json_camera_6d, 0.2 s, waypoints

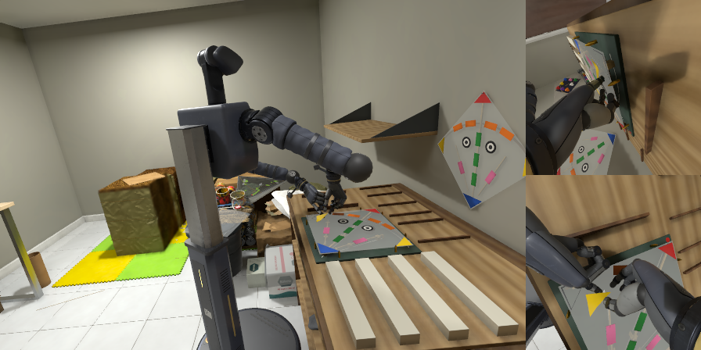R 300 162 1202, -38 92 -7, 74 35 57, 12, tips 15 28 124, 15 65 126, 7 44 74, -10 40 66, -21 39 59. L 318 143 1287, 94 35 6, 14 -50 85, 0, tips 33 -78 95, 27 -144 96, 5 -41 64, -10 -37 61, -22 -37 55. Base. Camera 1427, -11 -96 -27
{"right": {"position": [0.300, 0.162, 1.202], "rotation": [-0.547, -0.166, 0.820, 0.744, 0.352, 0.568], "gripper": 0.012, "thumb": [0.015, 0.028, 0.124], "index": [0.015, 0.065, 0.126], "middle": [0.007, 0.044, 0.074], "ring": [-0.010, 0.040, 0.066], "little": [-0.021, 0.039, 0.059]}, "left": {"position": [0.318, 0.143, 1.287], "rotation": [-0.326, 0.791, 0.518, 0.136, -0.504, 0.853], "gripper": 0.000, "thumb": [0.033, -0.078, 0.095], "index": [0.027, -0.144, 0.096], "middle": [0.005, -0.041, 0.064], "ring": [-0.010, -0.037, 0.061], "little": [-0.022, -0.037, 0.055]}, "base": [0.000, 0.000, 0.000]}

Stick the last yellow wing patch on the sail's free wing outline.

{"right": {"position": [0.299, 0.170, 1.202], "rotation": [-0.550, -0.166, 0.818, 0.742, 0.352, 0.571], "gripper": 0.013, "thumb": [0.015, 0.028, 0.124], "index": [0.015, 0.066, 0.126], "middle": [0.007, 0.043, 0.073], "ring": [-0.010, 0.040, 0.064], "little": [-0.021, 0.039, 0.058]}, "left": {"position": [0.318, 0.143, 1.287], "rotation": [-0.325, 0.790, 0.521, 0.136, -0.506, 0.852], "gripper": 0.000, "thumb": [0.033, -0.078, 0.095], "index": [0.029, -0.148, 0.090], "middle": [0.005, -0.041, 0.064], "ring": [-0.010, -0.037, 0.061], "little": [-0.022, -0.037, 0.055]}, "base": [0.000, 0.000, 0.000]}
